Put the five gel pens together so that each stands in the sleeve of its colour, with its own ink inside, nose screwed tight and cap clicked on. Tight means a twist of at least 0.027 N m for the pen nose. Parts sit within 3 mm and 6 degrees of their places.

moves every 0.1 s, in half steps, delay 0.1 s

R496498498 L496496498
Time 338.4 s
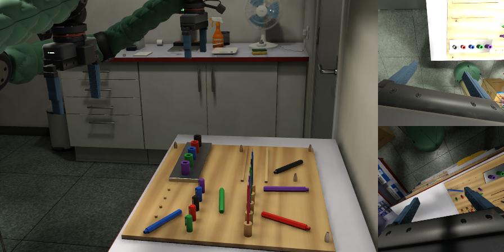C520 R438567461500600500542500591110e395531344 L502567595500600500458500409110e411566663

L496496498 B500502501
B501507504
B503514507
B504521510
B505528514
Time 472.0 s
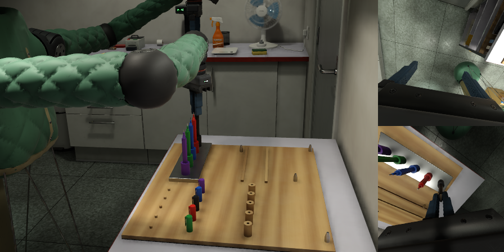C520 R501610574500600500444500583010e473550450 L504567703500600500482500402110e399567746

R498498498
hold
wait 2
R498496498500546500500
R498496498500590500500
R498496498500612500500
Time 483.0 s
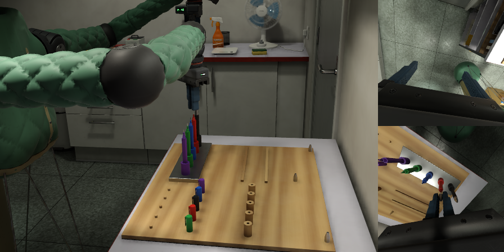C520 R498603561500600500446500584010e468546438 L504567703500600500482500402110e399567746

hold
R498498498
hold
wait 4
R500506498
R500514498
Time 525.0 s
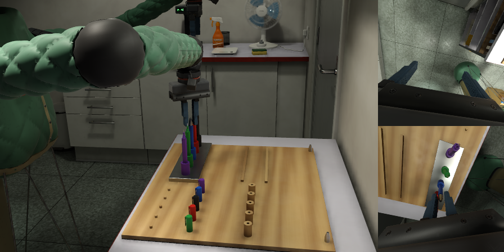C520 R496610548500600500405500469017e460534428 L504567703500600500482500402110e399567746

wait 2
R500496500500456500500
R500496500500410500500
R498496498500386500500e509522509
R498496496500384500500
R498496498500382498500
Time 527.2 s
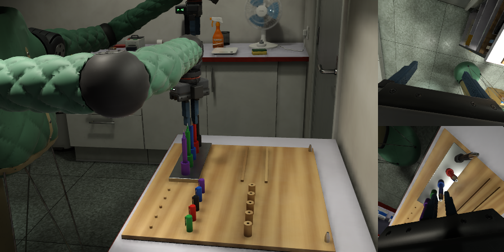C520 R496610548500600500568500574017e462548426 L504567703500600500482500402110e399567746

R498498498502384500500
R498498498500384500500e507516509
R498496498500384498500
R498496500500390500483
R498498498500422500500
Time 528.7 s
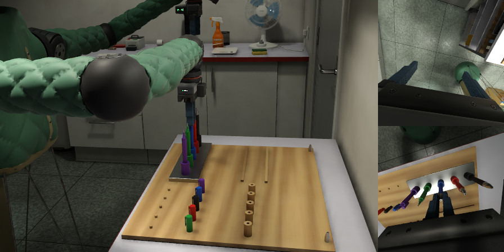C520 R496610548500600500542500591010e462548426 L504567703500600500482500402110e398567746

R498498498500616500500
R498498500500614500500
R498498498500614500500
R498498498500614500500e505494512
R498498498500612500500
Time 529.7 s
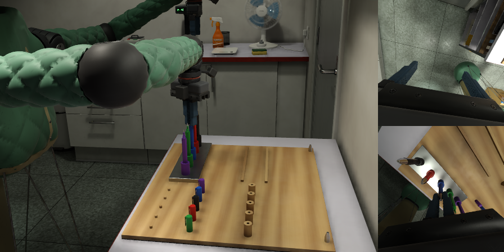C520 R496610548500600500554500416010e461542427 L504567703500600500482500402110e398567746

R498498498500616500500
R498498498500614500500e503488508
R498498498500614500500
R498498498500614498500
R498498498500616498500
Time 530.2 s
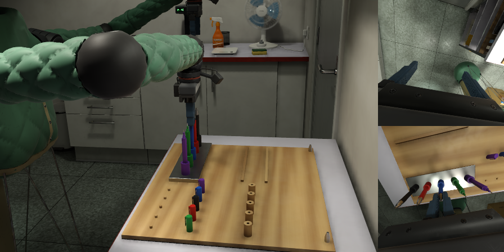C520 R496610548500600500466500406010e461538427 L504567703500600500482500402110e399567746

R498498498500616500500e505490513
R498498500500614500510
R498498498500584500507
R498498498500544500500
R498498498
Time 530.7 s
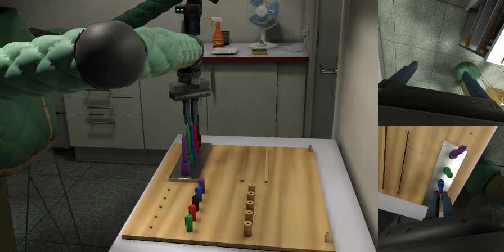C520 R496610548500600500405500467017e461535428 L504567703500600500482500402110e399567746

hold
R498496498500470500500
R498496498500426500500e507512507
R498498498500396500500
R496498498502388500500
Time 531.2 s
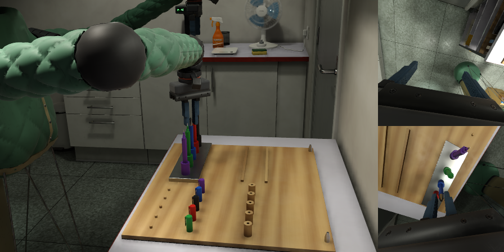C520 R496610548500600499420499440017e461536428 L504567703500600500482500402110e399567746

R496498498502386500500
R498498498500386498500e507518505
R498498498500384498500
R498496498500386500500
R498498498500384500500e507520507
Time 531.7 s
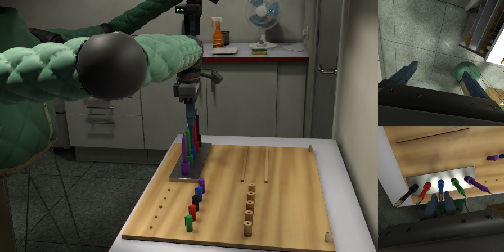C520 R496610548500600500509500400017e461541427 L504567703500600500482500402110e399567746

R498498498500386500500
R498498498500384500500
R498496498502384500500e504518504
R498496498502384500500
R498496498500386500500
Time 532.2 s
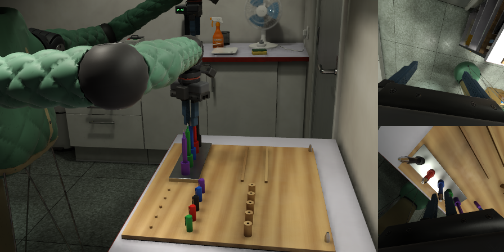C520 R496610548500600500589500455017e461544426 L504567703500600500482500402110e399567746

R498498498500384500500e507518507
R498498500500386500500
R498498498500386500500
R498498498500386500500e507514509
R498498498500384500500
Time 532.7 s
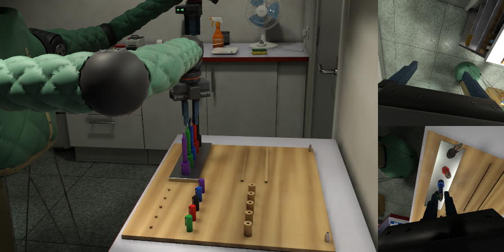C520 R496610548500600500580500560017e462547426 L504567703500600500482500402110e399567746

R498496498502384500500
R496498498502384500500
R498498498500384500500e505510506
R498498498500386498500
R498496500500386500500
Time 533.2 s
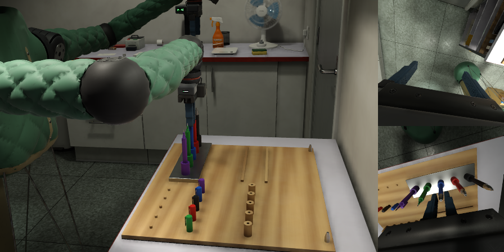C520 R496610548500600500501500600017e462549426 L504567703500600500482500402110e399567746

R496496498500404500483
R498498498500446500500
hold
hold
hold
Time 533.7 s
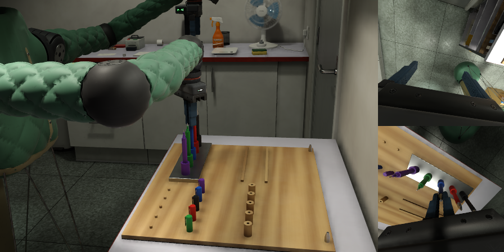C520 R496610548500600500449500586010e462551426 L504567703500600500482500402110e399567746

hold
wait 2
R498496498500546500500e505498510
R498496498500590500500
R498496498500612500500e503490506
R498498498500614500500
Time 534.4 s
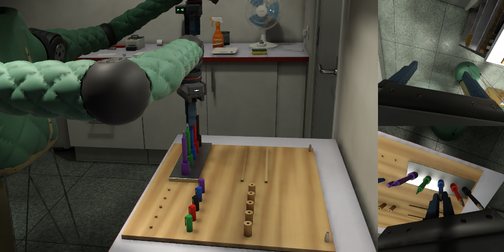C520 R496610548499600500487500599010e462549426 L504567703500600500482500402110e399567746

R498498498500616500500
R498498498500616498500
R498496498500618498500
R498496498500614500500e505490512
R498498498500616500500
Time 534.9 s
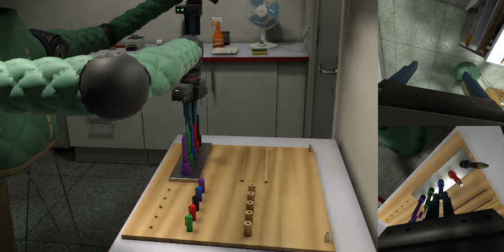C520 R496610548500600500578500563010e462547426 L504567703500600500482500402110e399567746

R498498498500614500500
R496498498500614500500
R498496498500616500500e503488508
R498496498500616498500
R498496498500616500500
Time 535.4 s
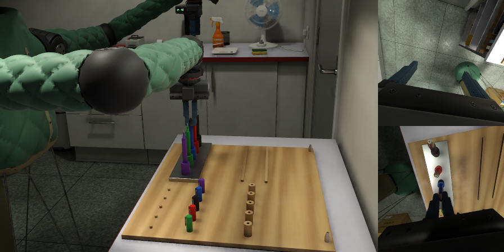C520 R496610548500600500594500467010e461543427 L504567703500600500482500402110e399567746

R498498498500616500500
R498498498500616500500
R498498498500614500500e505488513
R498498498500612500500
R498496498500614500500
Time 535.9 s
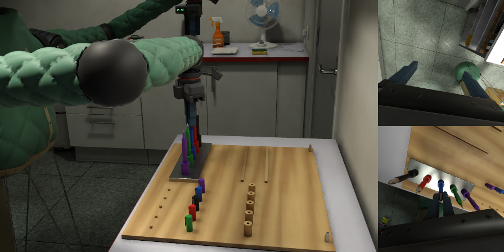C520 R496610548500600500512500401010e461540427 L504567703500600500482500402110e399567746

R498498498500618500500
R498498498500616500500
R498498498498614500500e506484515
R498496498498608500500
R498496500500596500500
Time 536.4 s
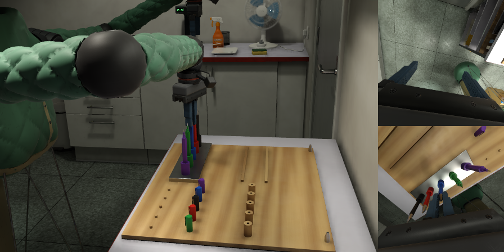C520 R496610548500600500423499436010e461536428 L504567703500600500482500402110e399567746

R498498498500580500500
R498498498500562500500
R498496498500538500500
hold
hold
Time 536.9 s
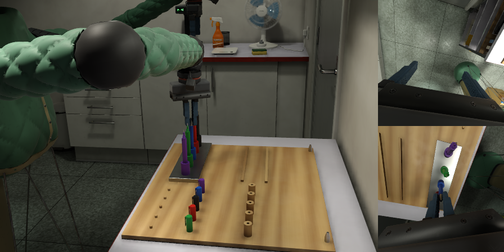C520 R496610548499600500403499477010e461535428 L504567703500600500482500402110e399567746

hold
R498496498500500498510
R498496498500500498507
hold
hold
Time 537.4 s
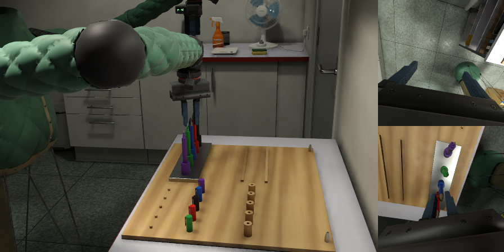C520 R496610548500600500403500477017e461535428 L504567703500600500482500402110e399567746

R498498498500476500500
R498498498500432500500e507514507
R496498498500398500500
R496496498500386500500
R498496498500386500500e506518503
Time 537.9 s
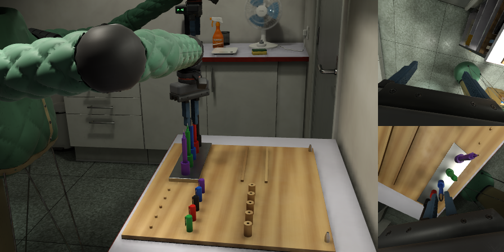C520 R496610548500600499440500420017e461537428 L504567703500600500482500402110e399567746

R498498498500384500500
R498498498500388500483
R498498500500428500500
R498496498502468500500
hold
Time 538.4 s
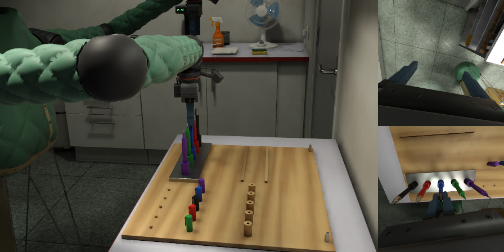C520 R496610548500600500501500400010e461540427 L504567703500600500482500402110e399567746

R498498498500506500500
R498498500500542500500
R498498500500584500500e505490513
R498498498500608500500
R498498498500614500500
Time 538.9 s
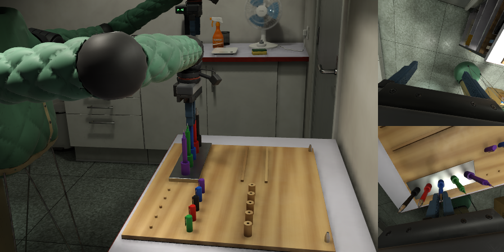C520 R496610548500600500454500411010e461538428 L504567703500600500482500402110e399567746

R498498498500614500500
R498498498500614500500e503486510
R498498498500598500500
R498496498500560500500
hold
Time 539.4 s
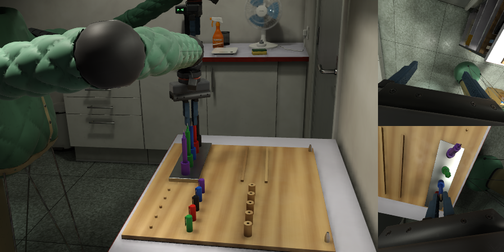C520 R496610548500600500403500476011e461535428 L504567703500600500482500402110e399567746

R498496498
hold
R498496498500496500500
R498496498500484500500
R498496498500476500513
hold
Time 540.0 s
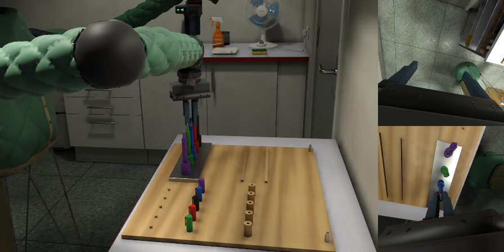C520 R496610548499600500405499470010e461535428 L504567703500600500482500402110e399567746

R498498498500494498500
hold
hold
hold
R498466498500494500500
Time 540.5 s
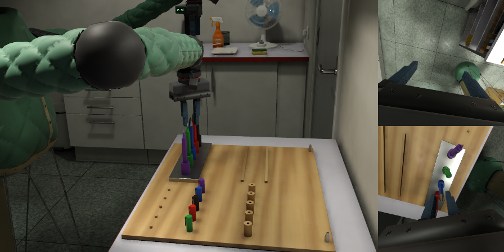C520 R496610548500600500406500465023e461535428 L504567703500600500482500402110e399567746

R502436500500484500500
R531434505500454500500
R559454510500422500500
R584476511500404500500e528538535
R592496510500400500500e533550543
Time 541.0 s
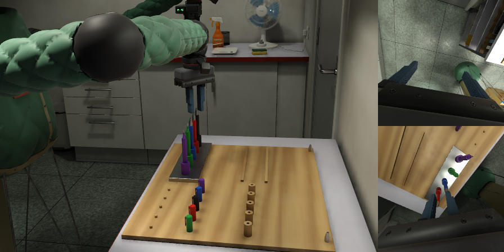C520 R504599549500600500426500432023e462534431 L503567703500600500482500402110e399567746

R596512512500400500500e533550547
R596516514502400500500e532538553
R594518514502400500500e532538559
R592522512500404498500
R592522512500404498500
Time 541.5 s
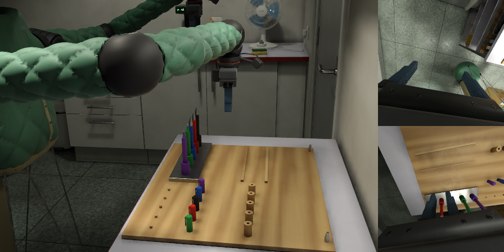C520 R531603553499600500513500401023e469544442 L504567703500600500482500402110e399567746

R590522511502406498500
R590524511502404498500
R590524511502404498500
R588524513502406498500
R588526513502406498500
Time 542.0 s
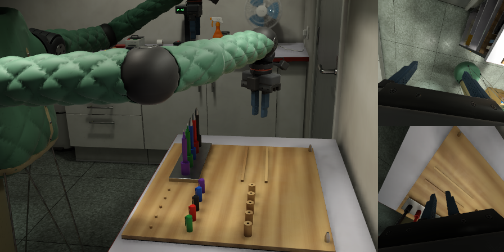C520 R552609556498600500578501437023e475551457 L504567703500600500482500402110e399567746

R586526513502406496500
R588530511500406496500
R586528511500408496500
R582532511500410498500
R577536510502412498500
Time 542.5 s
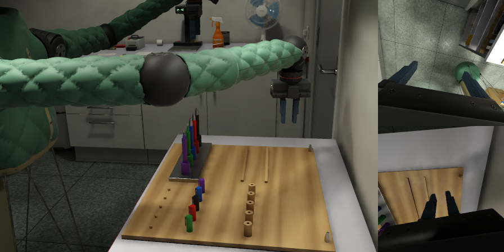C520 R575617559499600500599501514023e480557477 L504567703500600500482500402110e399567746

R565540509500418498500
R553542506500426496500
R533544505500440498500
R516540498500456498500
R504530498500474498500
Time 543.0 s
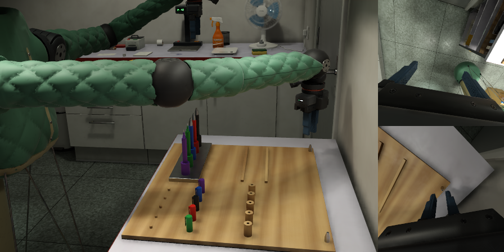C520 R589629561499600500569501572023e481564493 L504567703500600500482500402110e399567746

R498520496
R496514498
R496506498
hold
hold
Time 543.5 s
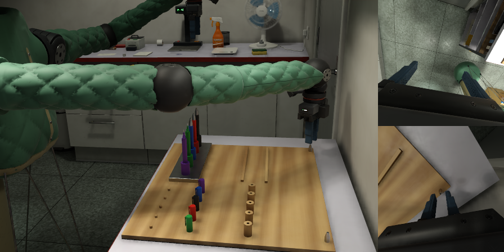C520 R590633561499600500566501575023e481566494 L504567703500600500482500402110e399567746

hold
hold
R496512496
R496524496
R496530496
R496524498
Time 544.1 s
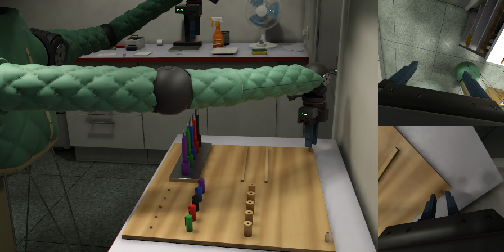C520 R590637561500600499566501575023e481569494 L504567703500600500482500402110e399567746

R496518498
R496508498
hold
hold
R496496498500500500477
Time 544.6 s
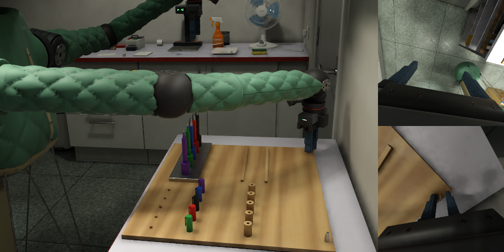C520 R590640561500600499566501575023e481570494 L504567703500600500482500402110e399567746

hold
hold
hold
R496498496
R496502496
hold
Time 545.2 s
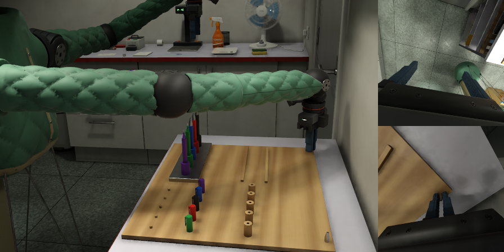C520 R589640560499600499566501575010e481571495 L504567703500600500482500402110e399567746

hold
hold
R492468497502492500500
R481436494502482500500
R452414485500468498500
R419418478500456500500
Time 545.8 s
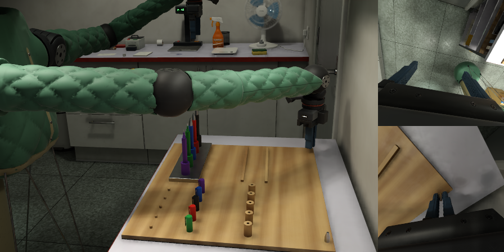C520 R586631560500600500556500583010e481565486 L504567703500600500482500402110e399567746

R396426469500448502500
R384432466500446502500e485484395
R376438467500444502500e479488400
R372442465500442502500e476480406
R372444465500442504500
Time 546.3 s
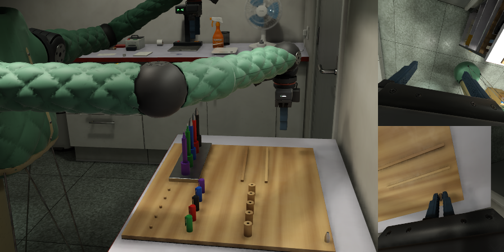C520 R560616553501600500517500599010e475556454 L504566703500600500482500402110e398567746

R369446464500442504500
R370442466500442502500
R367448462500442502500
R365452462500448502500
R369454464500460504500
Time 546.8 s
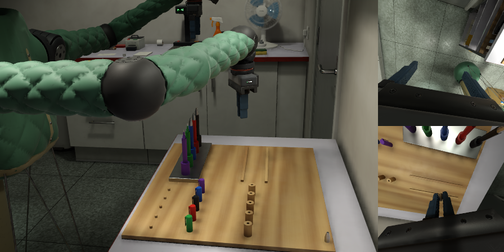C520 R527603544501600500467500594010e464551431 L504567703500600500482500402110e399567746

R374458465500474502500
R386468468500488502500
R401484472e476492464
R415500477
R444518484
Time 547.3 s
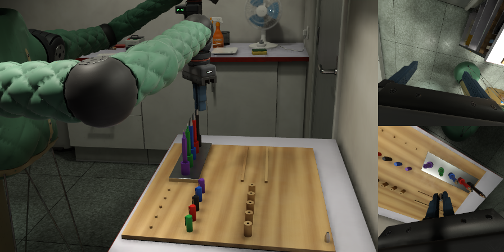C520 R498595537501600500452500588010e455547416 L504566703500600500482500402110e399567746

R471534493
R490532497
R496522498
R498512498
hold
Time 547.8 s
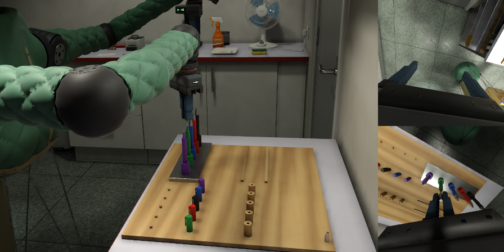C520 R493602535500600500452500588010e454551415 L504567703500600500482500402110e399567746

R498500498
hold
hold
hold
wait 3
R498506498
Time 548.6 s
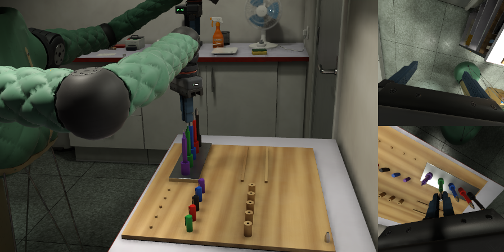C520 R493603535500600500452500588010e455552415 L504567703500600500482500402110e399567746

R498516498
R498520498
R498516498
R498510498
R496508498
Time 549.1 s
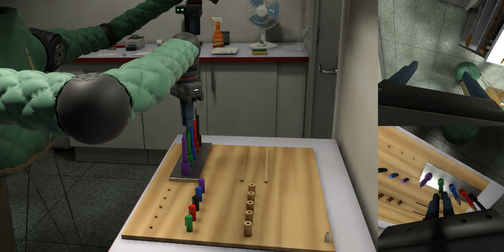C520 R493607535500600500452500588010e455554415 L504567703500600500482500402110e399567746

hold
R498502498
R500502498
R498506498
R498506498
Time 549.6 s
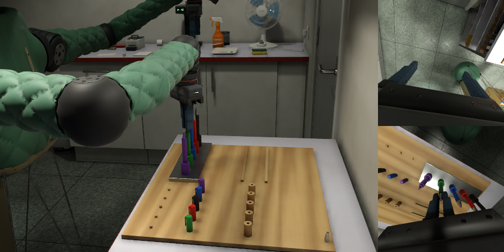C520 R493609535500600500452500588010e455555415 L504567703500600500482500402110e399567746

R498508498
R498510498
hold
hold
hold
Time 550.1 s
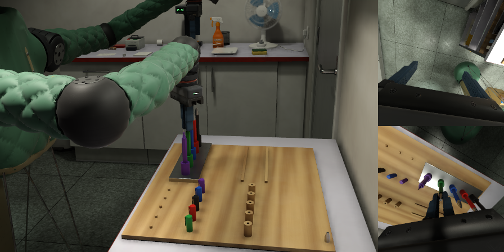C520 R493609535500600500452500588010e455555415 L504567703500600500482500402110e399567746

R496498498
R496490498
hold
R498492498
R496496498
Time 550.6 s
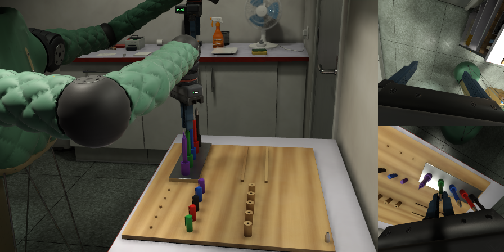C520 R493608535500600500452500588010e455555415 L504567703500600500482500402110e399567746

R498498498
R498502498
R498504498
R498506498
R498506498
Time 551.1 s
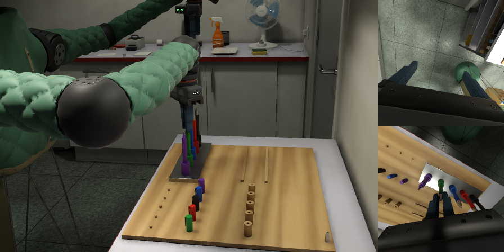C520 R493609535500600500452500588010e455556415 L504567703500600500482500402110e399567746

R498504498
hold
hold
R498498498500546500500e505492508
R498498498500590500500
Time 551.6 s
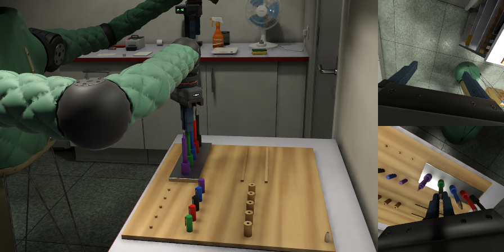C520 R493610535500600500471500596010e455555415 L504567703500600500482500402110e399567746

R498498498500612500500
R498498496500616500500
R498498496500616500500
R498498498500614500500e505498506
R498498498500614500500
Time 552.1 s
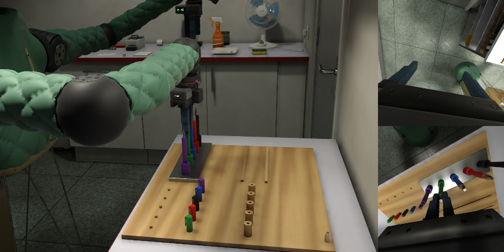C520 R493610535500600500558500581010e454554414 L504567703500600500482500402110e399567746

R498498498500614498500
R496498496500614498500e505496510
R496498498500614500500
R498498498500616500500
R498498498500614500500e507498511
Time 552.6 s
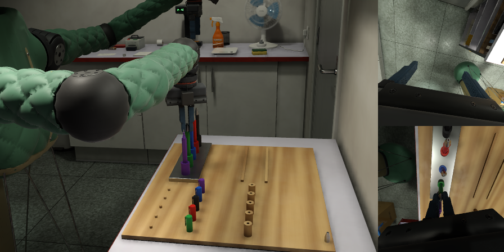C520 R493610535500600500600500493010e454553414 L504567703500600500482500402110e399567746

R498498498500614500500
R496498498500616500500e505492508
R496498498500616500500
R498498498500616500500
R498498498500614500500
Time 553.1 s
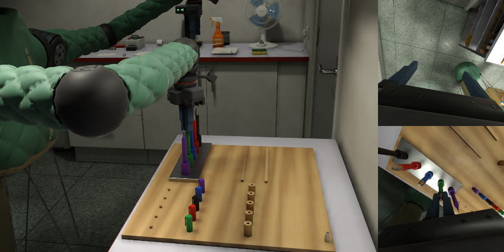C520 R493610535500600500538500408010e454551415 L504567703500600500482500402110e399567746

R498498498500616500500e507496511
R498498498498616500500
R498498498498614500500
R498498498500616500500e505496508
R498498498500614500500
